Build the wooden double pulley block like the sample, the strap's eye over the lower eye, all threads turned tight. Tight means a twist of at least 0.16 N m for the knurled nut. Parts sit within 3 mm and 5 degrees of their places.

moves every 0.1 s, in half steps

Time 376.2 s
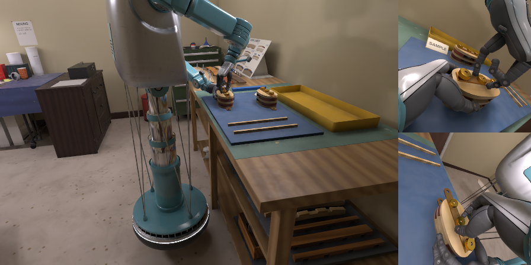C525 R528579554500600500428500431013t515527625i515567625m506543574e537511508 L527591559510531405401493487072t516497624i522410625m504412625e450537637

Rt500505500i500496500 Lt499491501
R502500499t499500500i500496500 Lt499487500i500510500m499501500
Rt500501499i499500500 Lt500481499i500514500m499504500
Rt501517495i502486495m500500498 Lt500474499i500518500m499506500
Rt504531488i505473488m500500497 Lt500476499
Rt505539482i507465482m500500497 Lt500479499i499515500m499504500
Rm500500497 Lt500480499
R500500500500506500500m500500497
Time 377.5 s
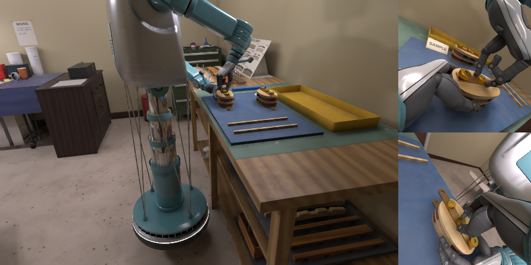C525 R528579554500600500416500446007t512531624i516563625m506544567e537512505 L527591559510531405401493487071t516497625i522410626m505413625e450537637

R500500500500526500500t508537482m500500497 Li499516500
R500500500500524500500t509534485i505469485
R498500501501524502500t511537482i506466482m500501498
R500500500501526502500t512537482
R499500498500526500500m500501499
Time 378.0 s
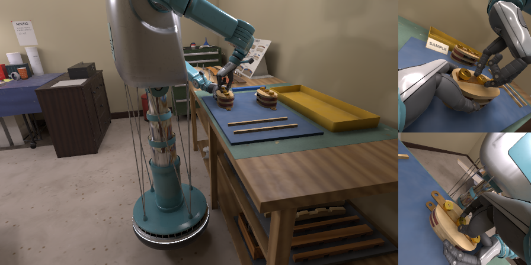C525 R528579554500600500405500470007t508531623i517562624m506545563e537512500 L527591559510531405401493487070t516497625i522410626m505413625e450537637

R500500500500526500500t514537482i505466483
R498500501500526500500
R498498501502526499500t517538481i505467483
R498500501502526499500
R501500502500526500500
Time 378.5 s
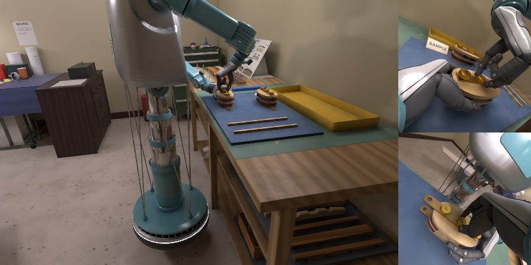C525 R528579554500600500401500490007t507531623i517562624m506545563e537514494 L527591559510531405401493487070t516497625i522410626m505413625e450537637

R501498502500526500500
R501500502500526500500t519539481i505468484
R500500500500526500500
R500500500500526500500
R500500500500526500500e501498473
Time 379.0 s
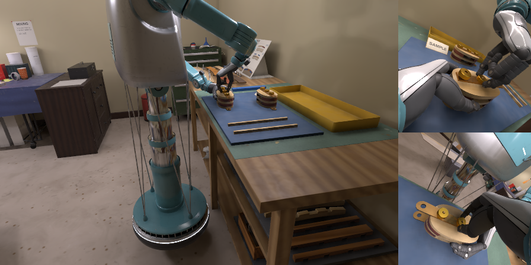C525 R528579554500600500401500515007t509531624i517562625m506545563e537515489 L527591559510531405401493487070t516497625i522410626m505413625e451537637

R500500500500526500500
R500500500500526500500t518539480
R500500500501526502500
R500500500501526502500
R500500500500528500500t519539480
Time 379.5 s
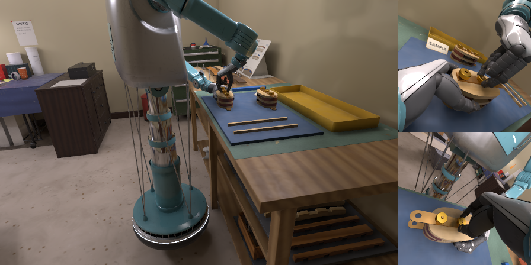C525 R528579554499600500407500537007t509531624i517562625m506545563e536515483 L527591559510531405401493487070t516497625i522410626m505413625e450537637

R500500500502528499500
R500500500502528499500t521539480
R500500500500526500500
R501498504500526500500
R501500504500522500500
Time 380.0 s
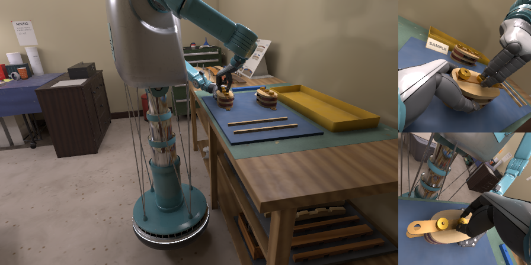C525 R527579554500600500417500556008t513530624i517562625m506545563e535516476 L527591559510531405401493488070t516496625i522410626m505412625e451537637

hold
Lt501480499i500515499m498504499
hold
Rt517539480i505469484
Rt509519494i501485495 Lt502481500i499514500
Rt500499500i500500501 Lt502483500i499512500m498503500
Ri500501500 Lt502485500i499511500
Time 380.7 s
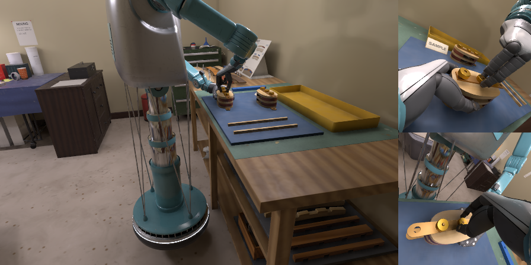C525 R527579554500600500419500559010t512529624i517563625m506545563e534516475 L527591559509531405401493488071t516496624i522409625m505412625e451537637

Rt500499500i500501500 Lt502486500m498502500
R503500500t500499499i500501499
Rt500497500i500502500
Rt501494500i499506500m500499505 Lt501487500
Rt502496500i499507500m500498507
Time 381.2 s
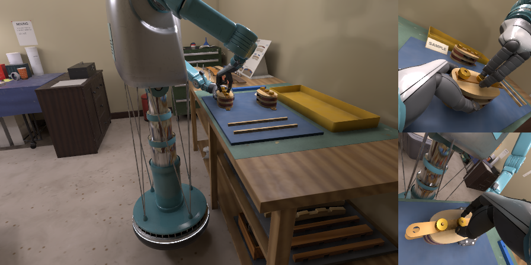C525 R528579554500600500419500559017t513524624i517568625m506544565e534516475 L527591559510531405401493488071t516497624i522409625m505412625e451537637

Rt502498500i499504500m500498508
Ri499500500m500500506
Rt501501500i499498500m500501504
Rm500501503
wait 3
R502502499
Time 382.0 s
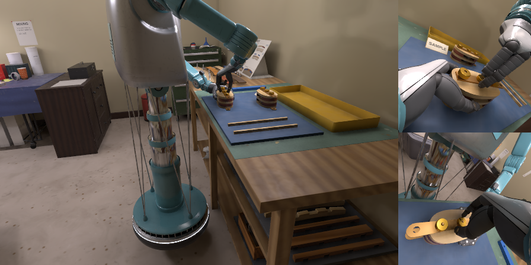C525 R528579554500600500419500559017t515524624i515570625m506544574e534516475 L527591559510531405401493488071t516497624i522409625m504412625e451537637

hold
hold
R500500500500496500500
R501498502500474500500
R505498503500446500500
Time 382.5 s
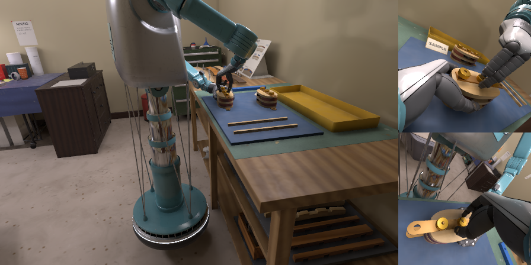C525 R528579554500600500415500553017t515524624i515570625m506544574e535516477 L527591559510531405401493488071t516497624i522409625m504412625e451537637

R505498503500414500500
R504498505500392500500e517478603
R500498503500382500500
R498500501499384498500
R497502500499402498500
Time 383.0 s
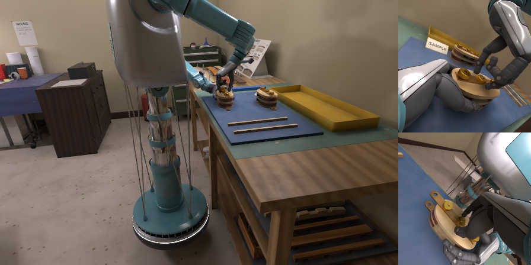C525 R528579555500600501404500472017t515524624i515570625m506544574e537512501 L527591559510531405401493488071t516497624i522409625m504412625e451537637

R499504498499426498500 Lt502488500i500510500
R499502498500460500500
hold
Lm498501500
R500500500499500498500 Li500509501
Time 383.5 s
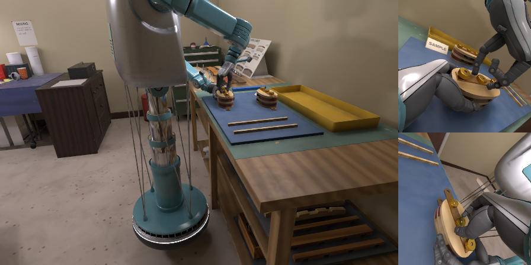C525 R528579554500600501425500433017t515524624i515570625m506544574e537511508 L527591559510531405401493488071t516497624i522410625m504412625e451537637

Lt502489501
Rt500502500i500498500
Rt500504500i500496500 Lt502487500i499511500
Ri500496500 Lt502482500i499514500m498503500
Rt500504500i500496500 Lt502477499i499517500m499505500
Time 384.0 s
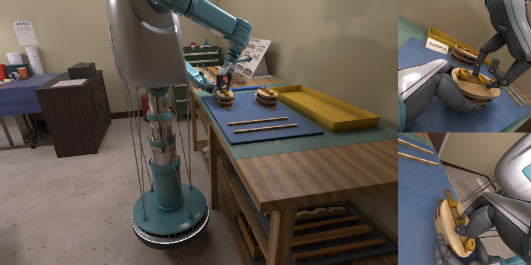C525 R528579554500600500426500433014t515527624i515567625m506544574e537511508 L527591559510531405401493488071t516497624i522410626m504412625e451537637

Rt500499500i500496500 Lt502478499
Ri500495500 Lt502479500i499516500
Rt501507498i501494498 Lt502480500i499515500m498504500
Rt502522493i503480492m500500497 Lt502481500
Rt504535486i506468484 Lt502480499
Rt504537484i507465482m500500497 Lt502478499i499516499
R500500500500502500500m500500497
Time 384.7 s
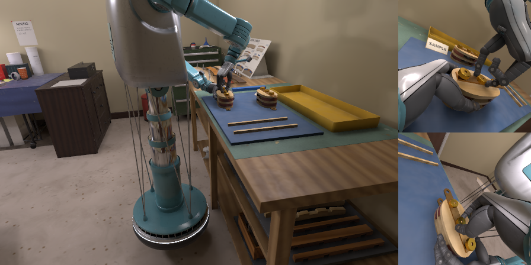C525 R528579554501600500425500434008t516530624i515563625m506544571e537511508 L527591559510531405401494487070t516496625i522410625m504413625e451537637

R500500500500510500500t503536483m500500497
R500500500501520502500t503534485i506468484m500500497 Lt502479499
R500500500501524502500t502527490i505474489m500500497 Lt502480499i500514500
R502500499500524500500t501520493i503480493m500500497 Lt502481499i500513500
R502500499500524500500t503521493m500500497e504498486 Lt502482499m499503499
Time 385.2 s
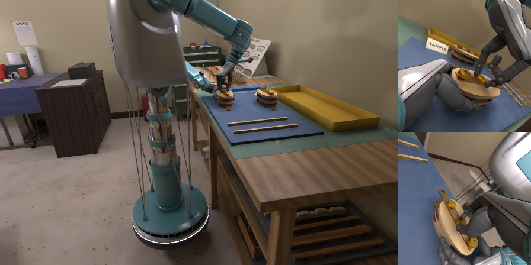C525 R528579554500600500414500449008t513530624i515563625m507544566e537512505 L527591559510531405401493487070t516496624i522410625m505413625e451537637

R500500500500526500500t504522493i504479492m500500497 Lt502483500i499512500
R500500500500526500500t505523492i504477491m500500497 Lt502484500i499511500m498502499
R500500500500524500500t507527490i505474489m500501498 Lt502486500i500510500m498502500
R500500500500524500500t508530488i505471487 Lt502487500
R500500500501526502500t510534485i506469484 Lm498502500
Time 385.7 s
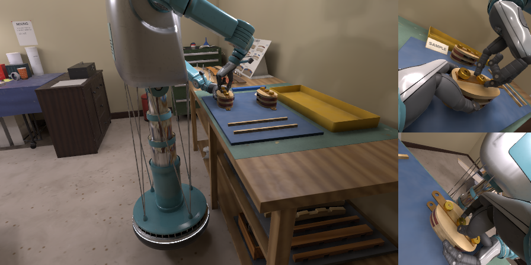C525 R528579554500600500405500469008t510530623i515562625m507545563e537512500 L527591559510531405401493487071t516497624i522409625m505412625e451537637

R500500500501526502500t511536483i507466482
R500500500500526500500 Lt501488500m498501500
R500500500500526500500t513536483i505467483
R500500500500526500500 Li499509500
R501500502500526500500t516536483i505468483
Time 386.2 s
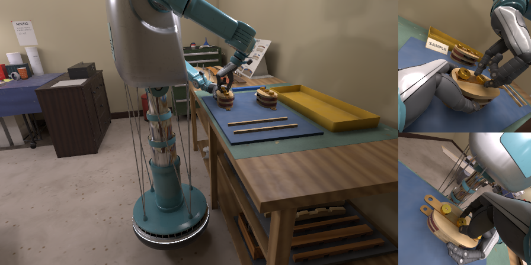C525 R528579554500600500400500492007t506531623i518561624m507545563e537514494 L527591559510531405401493487071t516497624i522409625m504412625e451537637

R501500502500526500500 Lt502489500
R501500502500526500500t519536483
R501500502500526500500 Lt502489501i500509501
R501500502502526499500t521536483e502498475 Lt501490501i500508501
R501498502502526499500t522537482i504469484
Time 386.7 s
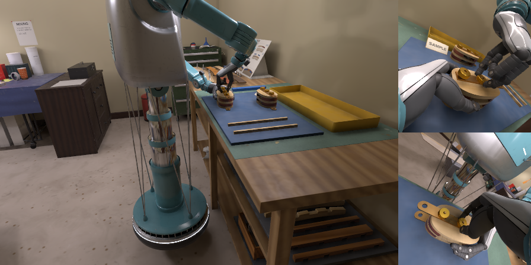C525 R528579554500600500401500515006t504531622i518560624m507545563e537514489 L527591559510531405401493487071t516497624i522409625m504412625e451537637

R501498502502526499500 Lt502487500i500511500m499502500
R501500502500528500500t524537481 Lt502480500i499515500m499504500
R501500502500528500500 Lt502477499i499518500m499505500
R501500502500528500500t525537481i504469484
R501498502502528499500 Lt502478499i499517500
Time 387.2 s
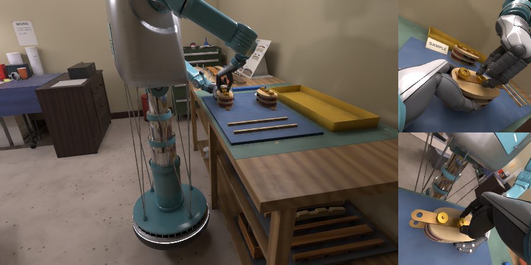C525 R528579554500600499407500537006t504532622i518560624m507545563e536515483 L527591559510531405401493488070t516496625i522410626m505412625e451537637

R501498502502528499500 Lt502479499
R501500502501528502500
R503500500500528500500
R501498502502528499500 Lt503480499i499516499
R503498503502526499500t523538480i505470484 Lt503481500i499516500
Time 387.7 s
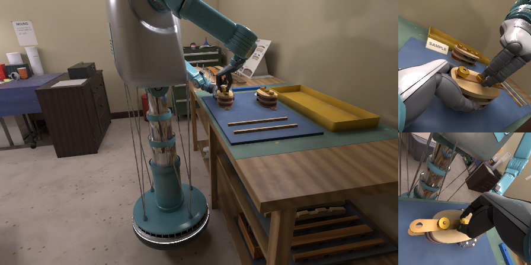C525 R527579554500600500418500557006t512531623i517560624m507545563e535516476 L527591559510531405401493488070t516496624i522409625m505412625e451537637

R503500503500518500500 Li499514500
Rt519538480i505471485 Lt502482500m498504500
Lt502482500m498503500
Li500516500
Rt514530488i503478491
Rt506510497i500492497
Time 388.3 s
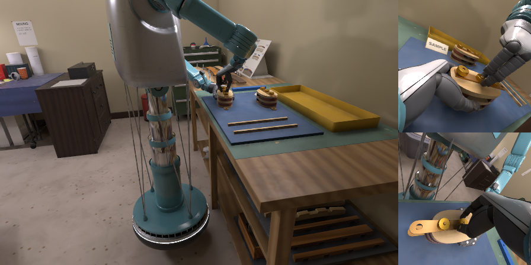C525 R527579554500600500421500561007t512531623i517560624m507545563e534516474 L528591559509531405401493488071t516496625i522409625m505412625e451537637

Rt500499500i499500500
Rt500499500i499501500
Rt500498500i500501500
Rt500498500i500502500 Lt502481500i499516500m499504500
Rt501494500i500505500m500500502 Lt502480499
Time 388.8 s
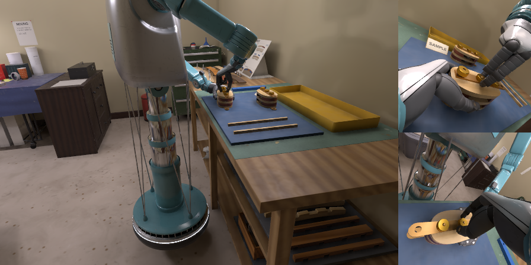C525 R527579554500600500422500562012t511527624i517564625m507545563e534516474 L528591559510531405401494487071t516496625i522409625m505412625e451537637

Rt503494500i499507500m500499505 Lt502479499i499517500
Rt503496500i499508500m500498507 Lt502477498i499518499m498505499
Rt502500501m500499507
Rt501501501i499500501m500500506 Lt504477499
Ri499497501 Lt504479499i499515500m498504500
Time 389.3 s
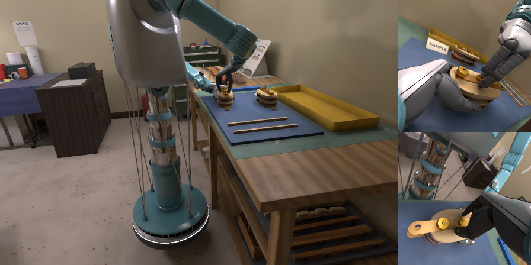C525 R528579554500600500422500562019t514523624i515572625m507543572e534516474 L528591559510531406401494487070t515497624i522410625m505413625e450537637

Rt501501500 Lt504481500i499513500m498503500
Rm499500501 Lt504483500i499512500
Lt504484500i499511500m498502500
R500498500500496500500 Lt504485500
R500482500500480500500m500500501 Li499512500
R500468503500460500500
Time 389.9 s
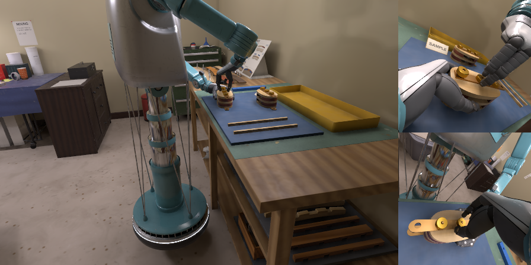C525 R528577554500600500416500554017t515524624i515570626m506543574e535516476 L528591559511531406401494487071t515497624i522409625m505412625e450537637

R500472518500438500500
R499484533500422500500e521482601
R500494543500414500500e512480621
R501500547500412500500e497480629
R499506545500416500500e486482625
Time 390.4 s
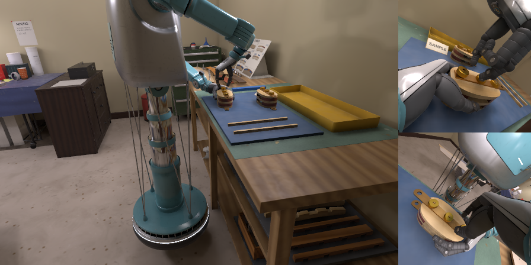C525 R527574564499600501401500483017t515524624i515570626m506543574e538511501 L528591559510531405401494487071t515497624i522409625m505412625e450537637

R500510540499426498500 Lt505485500
R501518526499452498500
R499522511500478500500
R498518501
R500506500502498499500
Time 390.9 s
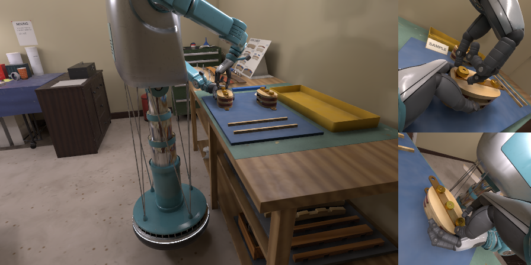C525 R527578568499600500411499455017t515524624i515570626m506543574e533510518 L528591559511531406401494487071t516497624i522409625m505413625e450537637

hold
hold
Rt500502500i500495500
Rt500508500i500493500
Rt500510500i500493499
Rt501500500i500495499
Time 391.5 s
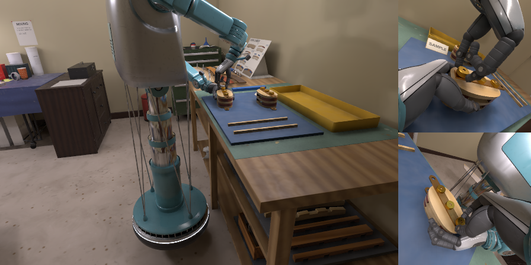C525 R527578568500600500411500454010t515528625i515564626m506543574e533510518 L528591559511531406401494487071t516497624i522409625m505413625e450537637

Rt501502499i501495499m500500499
Rt501507498i502491498m500500497
R502502499500504500500t501511497i502490497
R503502500500526500500m500500497
R503500500500554500500t501512497i501489497m500500497
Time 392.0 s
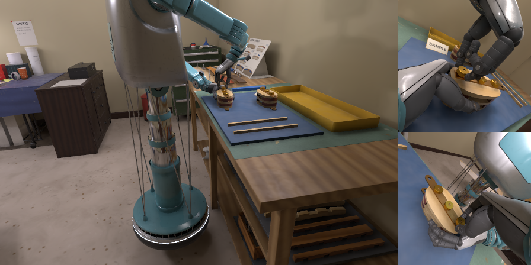C525 R527578568500600500406500466009t515529624i516563625m506543571e534510516 L528591559511531405401494487071t516497624i522409625m505413625e450537637

R504500499500582500500m500500497
R506502498500602500500m500500497e516520405
R503502497500612500500
R502502496500616500500t502510498m500500497 Lt504486500i500511500
R502502496500616500500
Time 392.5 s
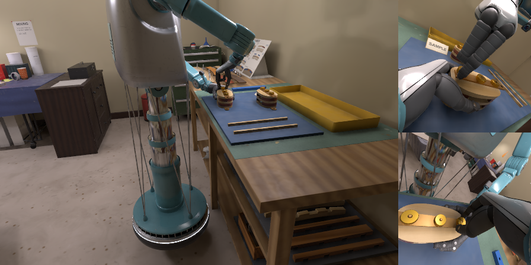C525 R528578568501600499418501558009t514530624i515564626m506544567e536516492 L528591559510531405401494487071t516497624i522409625m505412625e450537637

R502502496500614500500m500500497 Li500512500
R499502496501612502500e460538413
R499502496503610500500i502487496m500501498e436560431
R499502496502610499500
R499502496499610498500 Lt504487500i499511500m498501500
